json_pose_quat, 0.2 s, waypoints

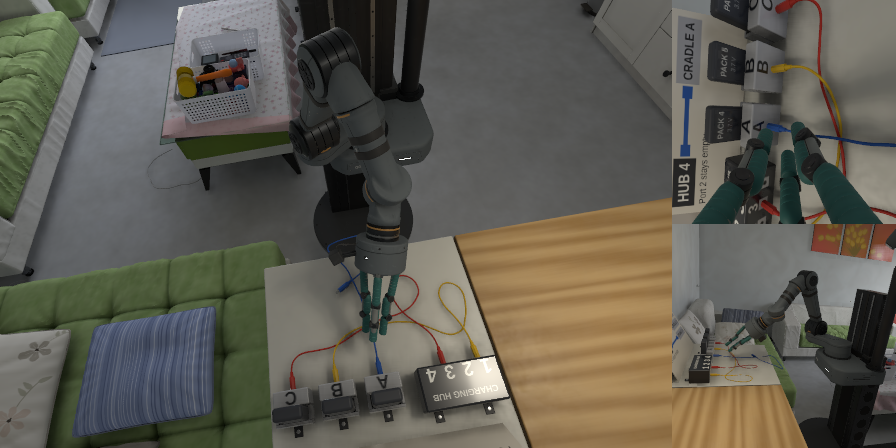R 619 -77 836, 69 -22 -69, -59 -72 -37, 25. Base. Camera 790 -115 1582, -50 0 -86, 15 98 -9
{"arm": {"position": [0.619, -0.077, 0.836], "rotation": [0.045, -0.838, 0.374, -0.394], "gripper": 0.025}, "base": [0.000, 0.000, 0.000]}

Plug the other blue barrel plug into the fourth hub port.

{"arm": {"position": [0.538, -0.075, 0.836], "rotation": [-0.043, -0.737, 0.550, -0.391]}}
